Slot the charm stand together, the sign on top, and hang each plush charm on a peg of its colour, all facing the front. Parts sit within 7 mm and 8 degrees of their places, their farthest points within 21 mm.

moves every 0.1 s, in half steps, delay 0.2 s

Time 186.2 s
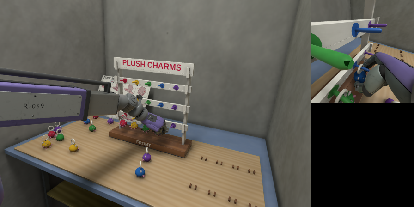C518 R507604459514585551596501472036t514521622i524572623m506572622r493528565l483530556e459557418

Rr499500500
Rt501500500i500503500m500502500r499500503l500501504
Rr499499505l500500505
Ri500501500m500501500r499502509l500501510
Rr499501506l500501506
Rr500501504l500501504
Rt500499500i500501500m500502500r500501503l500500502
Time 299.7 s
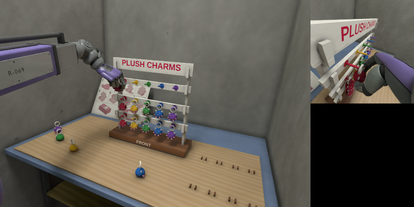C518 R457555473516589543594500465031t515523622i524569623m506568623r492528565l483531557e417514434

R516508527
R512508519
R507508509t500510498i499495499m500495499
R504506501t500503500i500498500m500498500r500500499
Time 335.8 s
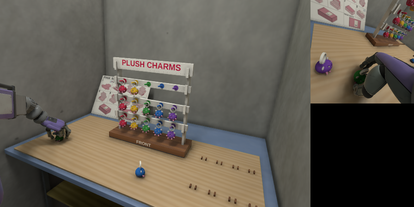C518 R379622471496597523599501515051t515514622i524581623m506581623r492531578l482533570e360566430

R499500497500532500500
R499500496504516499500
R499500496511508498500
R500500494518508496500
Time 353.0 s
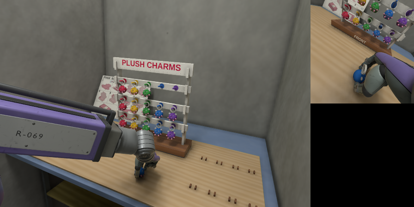C518 R489623407479597509539500592043t515519622i524575623m506578623r493528567l483530558e472565363

Rr499501505l500501505
Rt500499500i500502500m500501500r500501503l500501502
R500498500500490500500t500498500i500502500r500501503l500501502
R499498497500482500500l500501502
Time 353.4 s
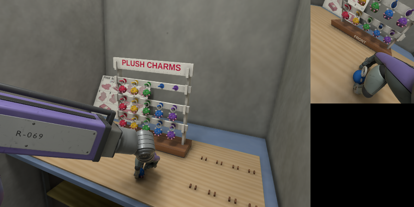C518 R489623407479597509539500592047t515517622i524578623m506579623r492529574l482531566e472565363

R499496497500478500500m500501500r499501503l500501504
R499496497500478500500
R501498498501484503500r500501501l500500502
R503500499502490507500l500500501
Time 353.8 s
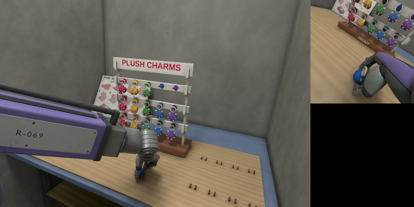C518 R489622406478597506527500596050t515515622i524580623m506580623r491531578l482532569e475565364

R504500499502490513500
R504500499502490518500
R504500499503488522500
R504502499503488522500
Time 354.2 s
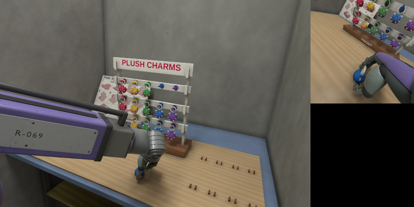C518 R489622406471596505518500598050t515515622i524580623m506581623r492531578l482532570e480566364

R506502500503488522500
R504500499503488520500
R504500499501490515500
R503500499500494511500
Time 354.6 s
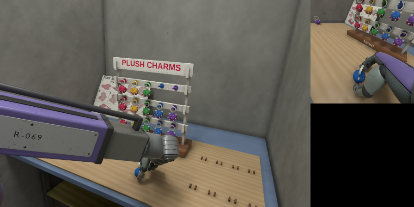C518 R489623406456590504509500600050t515515622i524580623m506581623r492531578l482532570e490569366

hold
hold
hold
hold
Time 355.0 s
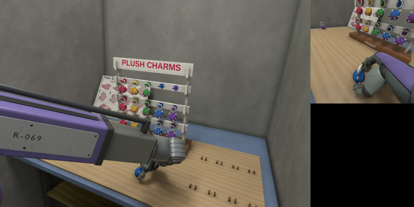C518 R490623406450587503505500600050t515515622i524580623m506581623r492531578l482532570e495572367

hold
R497500501500496500500
R496502501499494502500t500501500i500497500m500498500
R496502501501492503500t500505500i500494500m500495500
R497500501502492501500t500508500i500491500m500491500
Rt500511500i500490500m500489500
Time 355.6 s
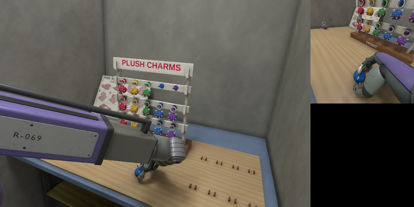C518 R489623406450586501502500600049t515515622i524579623m506580623r492531578l482532570e496572367

R498500499i500496500m500495500
Rt500499500m500495500
Rt501501499i499499500m500499499r500500499
Rt501505498i499496499m500496498r500499496l501500498
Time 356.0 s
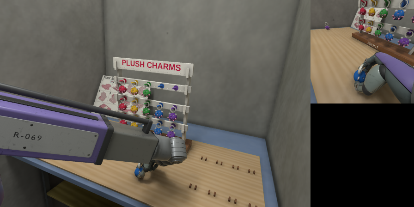C518 R489623406450586500499499600033t515523622i524571623m506571623r492531578l482532570e497573368

Rt501511497i499494499m500496498l502499496
Rr500499496
Rt501511497i499494499m500495499r500499496l502499496
Rr500499496l501499496
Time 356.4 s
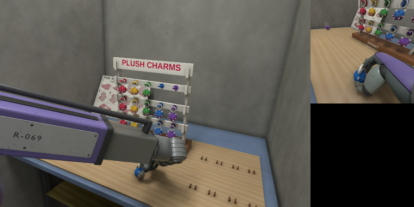C518 R489623406450586500499499600031t515523621i524570623m507569622r492531575l483531566e497573368

Rt501510498r500499496l501499496
R500496500r500499496l501499496
R500482500r500499496l501500496
R500468500t500510498r500499496
R502464505498506499500r500499496
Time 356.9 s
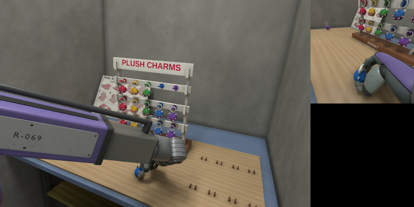C518 R489623406450586500499499600031t515523621i524570623m507569622r492529571l484530562e497573368

R502468511498514499500r500499496l500501498
R502472518498520499500
R503476520500522500500
R505478521500524500500m499495499r500500497
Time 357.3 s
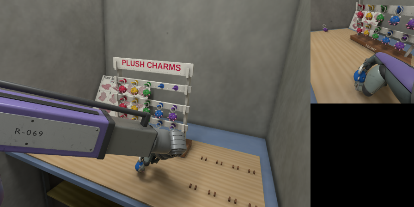C518 R489616408450587502506501600031t514523622i523570623m507569623r492528567l484531558e494565368

R505478521498524499500
R505476521498526499500
R505474521498526499500
R506472519500526500500
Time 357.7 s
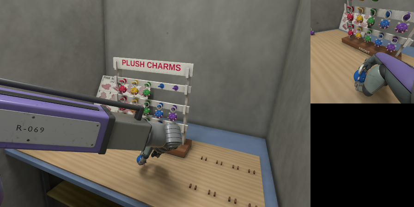C518 R490612413451587509521502598031t514523622i523570623m506569623r492528565l483531557e491562369

R506470519500526500500
R503470520499526497500
R503468520499528497500
R503468520500528500500
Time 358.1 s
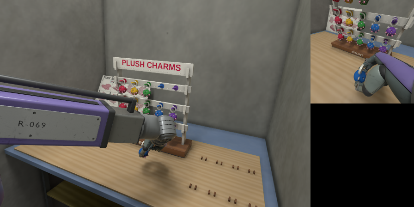C518 R492606417453587517539503592031t514523622i523570623m506569623r492528565l483531557e486557370

R505468521500528500500
R505466521501530498500
R506464519499530497500
R504462518498530499500
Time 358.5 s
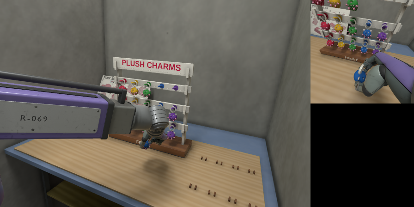C518 R493600422458587525557503582031t514523622i523570623m506569623r492528565l483531557e480551372

R504462518500530500500
R504464518501530498500
R506462519501530498500
R505460521501530498500
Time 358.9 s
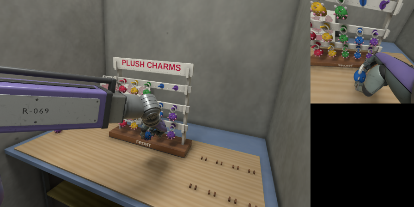C518 R495592427465588533574504568031t514523622i523570623m506569623r492528565l483531557e474544374

R505460521498530499500
R503460520498532499500
R504458518501532498500
R504458518501532498500
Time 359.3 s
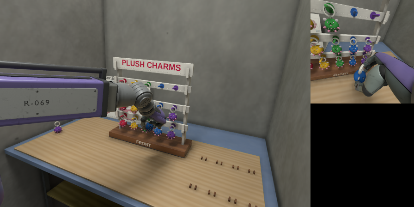C518 R496584431474588539587503550031t514523622i523570623m506569623r492528565l483531557e468538379

R504458518500532500500
R505458521500532500500
R505456521501532498500
R503456520501532498500
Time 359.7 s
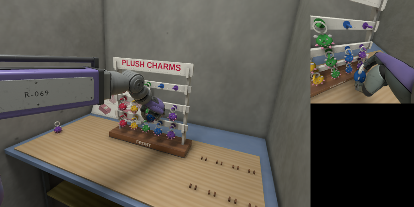C518 R498575436485589544596503528031t514523622i523570623m506569623r492528565l483531557e462531385

R504456518501532498500
R506456519500532500500
R506454519500534500500
R504454518499534497500
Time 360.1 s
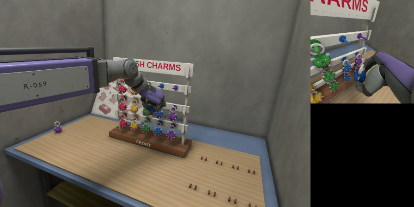C518 R499566440496589546600502505031t514523622i523570623m506569623r492528565l483531557e457524393

R504458518499530497500
R507468522501524498500
R510478525500516500500
R513490528500508500500
